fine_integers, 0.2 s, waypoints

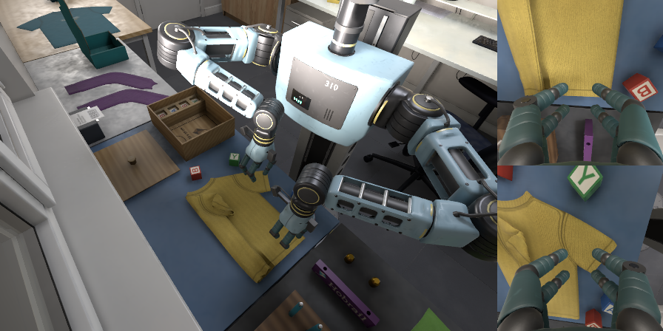R 293 -47 67, 12 -1 -99, -99 11 -12, 33, tips 18 -25 131, 19 24 131, -19 25 131, -19 -24 131. L 389 159 67, 10 -2 -100, -99 12 -10, 33, tips 19 24 131, 19 -24 131, -19 -24 131, -19 24 131. Base. Camera 690 259 716, -48 -41 -78, -69 73 4
29345,-4654,6720,-20372,22809,-1354,3306,1841,-2480,13112,1857,2446,13132,-1857,2482,13142,-1857,-2424,13083,38933,15907,6652,-20462,22995,-1156,3255,1851,2435,13097,1857,-2440,13085,-1857,-2407,13109,-1857,2437,13127,0,0,0

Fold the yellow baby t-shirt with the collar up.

26782,-4137,4632,-20810,23304,-338,3326,1841,-2488,13110,1857,2462,13129,-1857,2461,13137,-1857,-2412,13160,36578,16140,4535,-20812,23387,-212,3219,1851,2328,13151,1857,-2456,13082,-1857,-2389,13103,-1857,2388,13132,-26,25,0
